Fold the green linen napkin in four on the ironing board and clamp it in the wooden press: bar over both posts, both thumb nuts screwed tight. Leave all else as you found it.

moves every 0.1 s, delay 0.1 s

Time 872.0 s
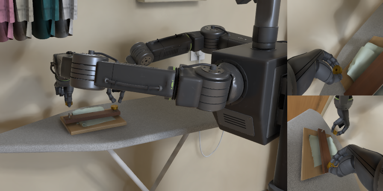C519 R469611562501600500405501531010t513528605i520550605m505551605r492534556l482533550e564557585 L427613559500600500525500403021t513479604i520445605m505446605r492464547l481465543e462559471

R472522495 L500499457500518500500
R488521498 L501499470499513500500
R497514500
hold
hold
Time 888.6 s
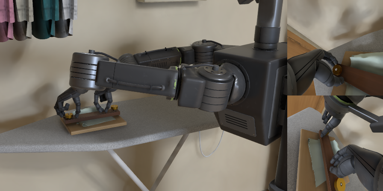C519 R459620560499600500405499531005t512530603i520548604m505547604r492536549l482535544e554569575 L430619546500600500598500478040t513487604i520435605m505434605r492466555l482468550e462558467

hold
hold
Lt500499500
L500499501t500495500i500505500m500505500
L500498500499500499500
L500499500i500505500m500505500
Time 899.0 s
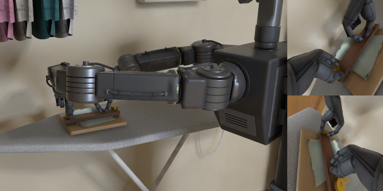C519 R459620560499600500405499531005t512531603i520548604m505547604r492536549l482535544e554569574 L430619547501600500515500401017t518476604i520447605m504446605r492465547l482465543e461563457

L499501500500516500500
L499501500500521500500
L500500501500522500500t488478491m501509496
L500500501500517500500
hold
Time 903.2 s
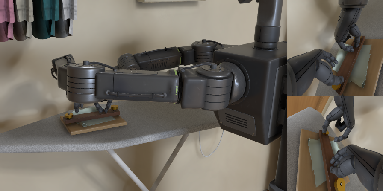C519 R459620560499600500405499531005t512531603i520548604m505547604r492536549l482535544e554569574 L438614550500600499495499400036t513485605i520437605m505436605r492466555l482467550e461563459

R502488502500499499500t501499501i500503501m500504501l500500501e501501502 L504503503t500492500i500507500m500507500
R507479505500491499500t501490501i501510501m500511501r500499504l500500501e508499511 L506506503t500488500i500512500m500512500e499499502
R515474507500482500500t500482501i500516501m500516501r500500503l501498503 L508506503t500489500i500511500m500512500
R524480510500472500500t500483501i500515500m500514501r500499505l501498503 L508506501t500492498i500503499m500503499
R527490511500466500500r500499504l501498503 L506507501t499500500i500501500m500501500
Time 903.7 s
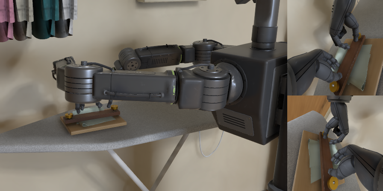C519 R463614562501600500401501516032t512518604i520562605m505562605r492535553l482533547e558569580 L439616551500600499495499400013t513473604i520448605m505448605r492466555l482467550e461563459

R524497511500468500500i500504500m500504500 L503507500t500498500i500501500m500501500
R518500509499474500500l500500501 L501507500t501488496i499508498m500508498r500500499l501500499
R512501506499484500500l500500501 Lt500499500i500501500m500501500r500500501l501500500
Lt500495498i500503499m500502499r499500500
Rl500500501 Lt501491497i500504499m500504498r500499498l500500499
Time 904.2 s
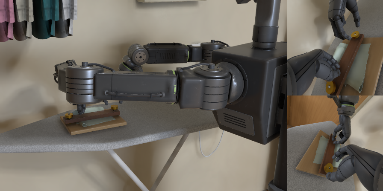C519 R469613566501600500401501484041t512513605i520566605m505566605r492534555l482532549e565571586 L439619552501600499495499400004t513467603i519451604m505451604r492467555l482467549e461564459

Lt500501500i500499500m500500501r500499500l500500501
Lt500497500i500501500m500502500r500500499l500500499
Lt499509503i501496501m500496502r500500501l500500501
Lr500500501
Li500498501r500500501
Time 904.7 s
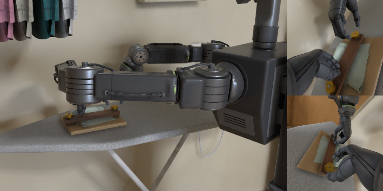C519 R469613566501600500402501483041t512513605i520566605m505566605r492534556l482532550e565572586 L440619552501600499495499400004t513467603i520451604m505451605r492466555l482467549e461564459

L503498499
R503499500
hold
hold
R502500500 L502499500
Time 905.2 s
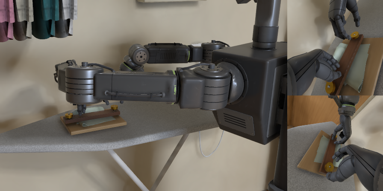C519 R470613566501600500402501483041t512513605i520566605m505566605r492534556l482532550e565572586 L440618551500600499495499400010t512471604i520450605m505449605r492466555l482467550e461564459

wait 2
L502500500
L502503500
L502506500
L501507499
L501508499
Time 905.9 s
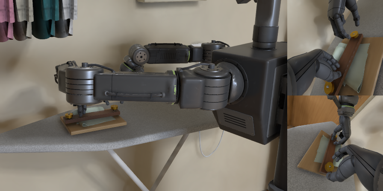C519 R470614566501600500402501483041t512513605i520566605m505566605r492534556l482532550e565572586 L440620552501600499495499400010t512471604i520450605m505449605r492466555l482467550e461564459

L501509499
L501510499t500501500
R500500500 L501511499
hold
L501511499t501502501
Lt501497500i500501500m500501500
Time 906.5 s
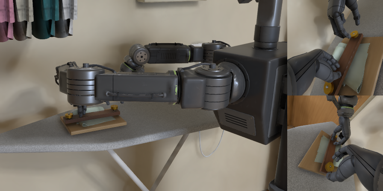C519 R470613565501600500402501483041t512513605i520566605m505566605r492534556l482532550e565572586 L440620552500600500495500400010t512472604i520450605m505449605r492466555l482467550e461565460

Lt501492498i500503499m500503499r500500498l500500498
Lt501491498i500504499m500504499
Lt501492498r500500497l501500498
L501511500t501495499i500501500m500501500l501500498
R500504501500496504500 L501512501m500499500r500500498
R501509502499490508500 Lt501499500i500498500r500500498l500500498
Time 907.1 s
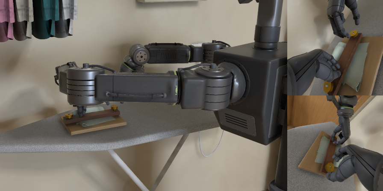C519 R470613565500600500402500482041t512513605i520566605m505566605r492534556l482532550e565572586 L440620551500600500495500400004t512469603i520454604m505453604r492466552l483467547e461565460

R502511502498484511500 Li500497501m500498501
R501512502497482511500 Lt500500501r500499499
R496509500496482511500 Lt501498500i500499501m500499500r500499500
R489505497495484510500 Lt501497500
R488502493496488508500 Lt501497500
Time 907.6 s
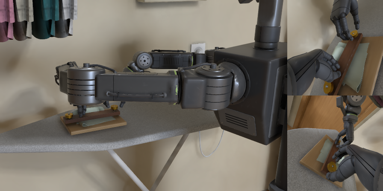C519 R469617565487599495409486462041t512513605i520566605m505566605r492534556l482532550e569579588 L440620551500600499495499400006t512471604i519453604m505452604r492466551l482467546e461565460

R492501489e493505494 Lt501498500
R494500487e495499496 Li500498500l500500501
R493501485t501505500
R489501488500499500500t502508500 Lr500500501
R486501493t501511500 Lt502496499
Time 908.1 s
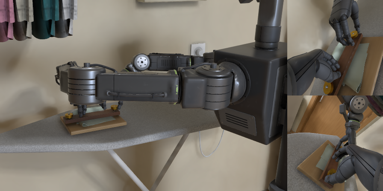C519 R466617560482598491413480455048t513505605i520566605m505566605r492534556l482532550e566582585 L440620551500600499495499400007t511471604i519452604m505451604r492465551l482467546e461565460

R485501500t499512499 Lt502495499i500501500m500501500r499500500
R486501507t496512499 Lt502494499m500502500r499500498l500499499
R489501513t494509499 Lt502492498i500503499l500499498
R494501517t492505499 Li500502500r500500498
R500501518t492499500 Lt501494499r500499498l500499498
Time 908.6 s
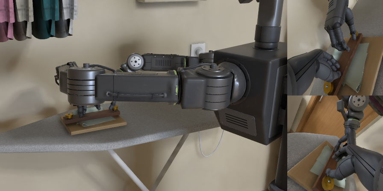C519 R461617561482598491413480455032t517521604i520566605m505566605r492534556l482532550e562581581 L440620551500600500495500400005t512470603i519452604m505453604r491465550l482466545e461565460

R505501517t493495500 Lt501496500
R510502514t494492501 Lt501497500i500499500m500499500
R513502509t497489501 Lt500498500i500498500m500498500l501501501
R514502502t499487502 Lt500499501i500497501m500498501r500501502
R513502496t502486502 Lt500502501i501497501m500497501r500501505l501502504
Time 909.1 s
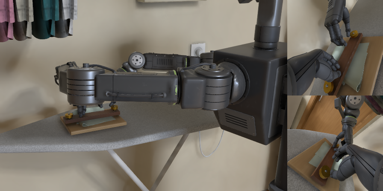C519 R464617566482598491413480454034t506519603i520566605m505566605r492534556l482532550e564582584 L440620551500600499495499400006t513470604i519452604m505452604r491465549l482466545e461565460

R510502490t504488501 Lt500502501
R506501487t507492501 Lt500502501i501498501
R503500489t509497501 Li500497501r500500502l500500501
Rt509501501 L501512499t501501501m500499501r500500502l500500501
Rt508505500 Ll500500501
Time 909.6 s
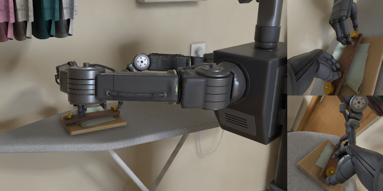C519 R467617562482598492413480454049t512504605i520566605m505566605r492534556l482532550e567582586 L440620552500600499495499400009t512472604i520451605m505450605r491466554l482467548e461565460

Rt505507500 Li500497501l500500502
Rt503507500 Li501497501r500501501
Rt501507500 Lt502502501i501497501
R497501498t499508500 Li501496501
R493501493t498508499
R489501491t497509499
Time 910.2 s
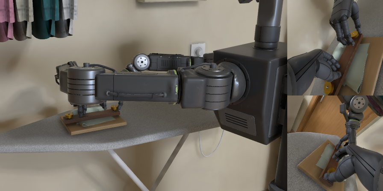C519 R467617562482598491413480455045t517508605i520566605m505566605r492534556l482532550e567582585 L440620552500600500495500400009t512472604i520450605m505450605r491467556l482467550e461565460

R486501494t496510499
R485501500 Lt503502501m500499500
R486501507t494507499
R489501512t492505500 Lt503503501
R493501516t492501500
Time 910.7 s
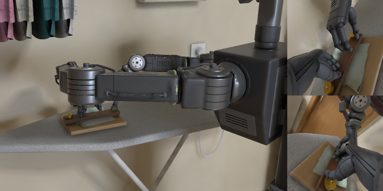C519 R461617560483598491413480455034t517519604i520566605m505566605r492534556l482532550e561582580 L440620551500600500495500400009t512471604i520449605m505449605r491467556l482467550e461565460

R499502517t493497500
R505502517t494493500
R509501514t496491501 Lt503504501
R512501509t498489501
R513501502499500500500t501489501
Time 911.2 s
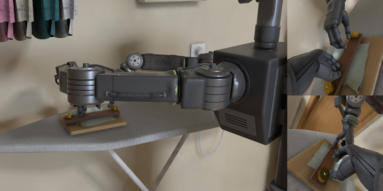C519 R461617565482598491413480455032t508521603i520566605m505566605r492534556l482532550e562582581 L440620552500600500495500400009t512471604i520450605m505449605r491467556l482467550e461565460

R512501496t502492501 Li500496501
R509501490t504497501
R506501486t506498501
R501501484t507501500 Lt504503501
R496501484t509504500
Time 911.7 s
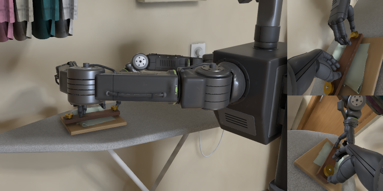C519 R466618564482598491413480455046t506507604i520566605m505566605r492534556l482532550e566583585 L440620552500600500495500400010t512472604i520450605m505449605r491467556l482467550e461565460

R491501486t509508500 Lm500500501
R487501491t508513500 Li501495502
R485501498t504516500
R485501505t499516500
R488500511t497512500
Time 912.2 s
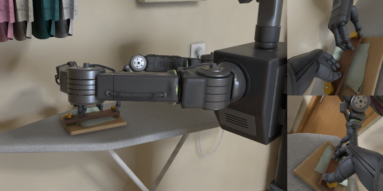C519 R463618559483598490413480455045t520508604i520566605m505566605r492534556l482532550e563583582 L440620552500600500495500400010t512473604i520450605m505450605r491467556l482467550e461565460

R493501516t492507500
R499501518t493502500
R505501517t491497500e505497506 Lt505502502
R509502514t492493500 Li501494501
R512502509t493489501
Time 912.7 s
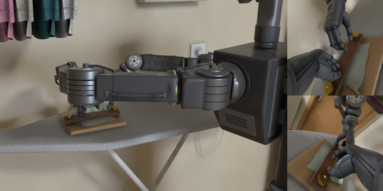C519 R461617565482598490413480455027t515526603i520566605m505566605r492534556l482532550e562582581 L440620552500600501495501400010t513472605i520450606m505449606r491467556l482467550e461565460

R513502503t495486501
R513501496t499485502
R511501490t502486501 Li501498500
R507501486t505490501 L502512499t503504500m501499499
R502501484t508494501 Li500499500
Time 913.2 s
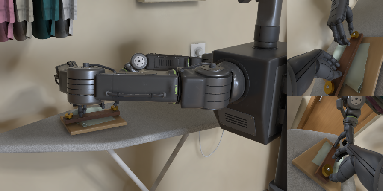C519 R465618565482598491413480455044t504510604i520566605m505566605r492534556l482532550e566583585 L440620552500600500495500400011t513472605i521446606m505450606r491467556l482467550e461564460

R496501484t510499501
R491500487t510504501 Li499500500m499500500
R488501491t509509501
R486501497t505513500 Li500501500
R485501504t500516500 L501512498
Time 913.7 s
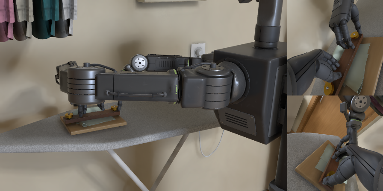C519 R464618560483598491413480455053t518500604i520566605m505566605r492534556l482532550e563582582 L440620552500600500495500400013t512473604i520447605m505449605r491467556l482467550e461565460

R488501510t498518500
R492501515t494514499 L501513498t505501501i500502500
R499501518t491509499 Li500503500
R505501518t490502500 Li500504500
R509501514t491497501
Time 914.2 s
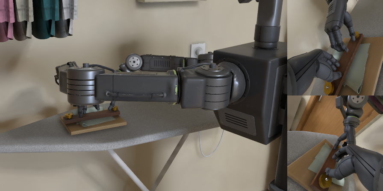C519 R460618563483598490413480455031t519522603i520566605m505566605r492534556l482532550e561582580 L440620552500600501495501400012t513472604i520447606m505449605r491467556l482467550e461565460

R512501509t493492501 Li499504499
R513501502t495489502 Li499504499
R513501496t498487502 Li499504499
R510502494t500487501 L501512498t504501500
Rt504489501
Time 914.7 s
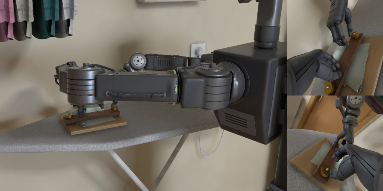C519 R464618566482598491413480455034t506519604i520566605m505566605r492534556l482532550e565583584 L440620552500600500495500400009t513472604i520451605m505449605r491467556l482467550e461565460

Rt508493501
R501500498t509497501 Lt503501501i500499500
Rt509499500
Rt508502500
Rt507504500 Li500498501m501500501
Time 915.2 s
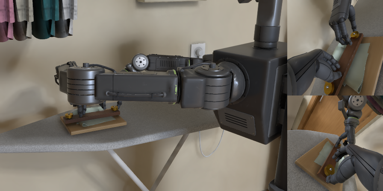C519 R466618565482598491413480455047t510506605i520566605m505566605r492534556l482532550e566584585 L440620552500600500495500400009t513472604i520452605m505449605r491467556l482467550e461565460

Rt506506500
Rt505507500 Li500498501
Rt504509500 Li500497501
Rt503509500
R500500498t503510500 Li501496501
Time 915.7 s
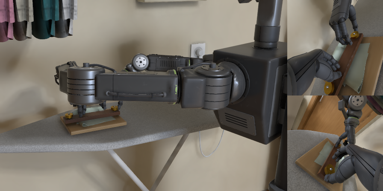C519 R466618565482598491413480455046t514507604i520566605m505566605r492534556l482532550e566584585 L440620552500600500495500400009t513472604i519451605m506450605r491467556l482467550e461565460

R499500493t503511500 Lt502501501m500498501
R498500487t502512500
R495500485t502513499e493497496 Li501495501
R492500484t501515499e492497494
R493500484t500517499e493497495
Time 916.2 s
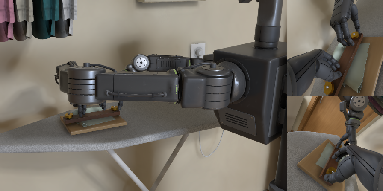C519 R466618562483598491413480455047t516506605i520566605m505566605r492534556l482532550e566584584 L440620552500600500495500400009t513472605i520450605m505450605r491467556l482467550e461565460

R498500483500500500500t501521498
R506501491502500496500t502525498
R513502502505500491500t505528497 L501512498m500498501
R511504517507500487500t502512498
R507503527507500486500t499494501 Lt503501501
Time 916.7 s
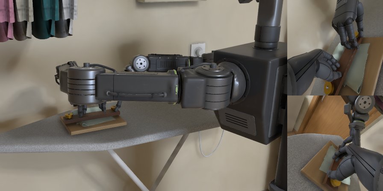C519 R467618558487599493412485454031t514523603i520566605m505566605r492534556l482532550e565581584 L440620552500600500495500400011t512472605i520448606m506449605r491467556l482467550e461565460

R502503522505500489500t498488502 Lm499499500
R500501514t496486502 Li500499500
Rt494490501 Lt503502501
Rt498496500
Rt499500500 Lt503503500i499500500m501501500
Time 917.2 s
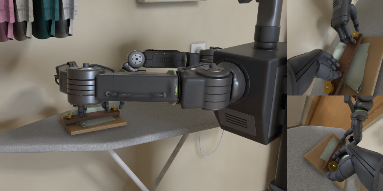C519 R469619565500600500411500454040t513513604i520566605m505566605r492534556l482532550e563578583 L440620552500600500495500400011t513471605i520447606m505448605r491467556l482467550e461565460

Rt501502500 Li500501500
hold
Li500501500
R499501501
hold
R499501501
hold
